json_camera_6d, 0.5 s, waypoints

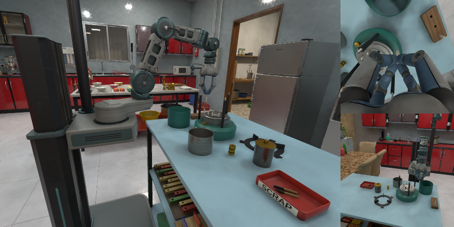R 222 -132 965, -1 96 30, 88 -13 46, 2, tips 0 -9 157, 11 0 156, 0 12 157, -10 0 157. Base. Camera 374, 2 -96 -29
{"arm": {"position": [0.222, -0.132, 0.965], "rotation": [-0.483, -0.264, 0.835, 0.876, -0.132, 0.464], "gripper": 0.002, "thumb": [0.000, -0.009, 0.157], "index": [0.011, 0.000, 0.156], "middle": [0.000, 0.012, 0.157], "ring": [-0.010, 0.000, 0.157]}, "base": [0.000, 0.000, 0.000]}

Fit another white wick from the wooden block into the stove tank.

{"arm": {"position": [0.227, -0.144, 0.884], "rotation": [-0.506, -0.264, 0.821, 0.862, -0.128, 0.490], "gripper": 0.000, "thumb": [0.000, 0.002, 0.150], "index": [-0.008, 0.000, 0.145], "middle": [0.000, -0.008, 0.145], "ring": [0.009, 0.000, 0.145]}, "base": [0.000, 0.000, 0.000]}
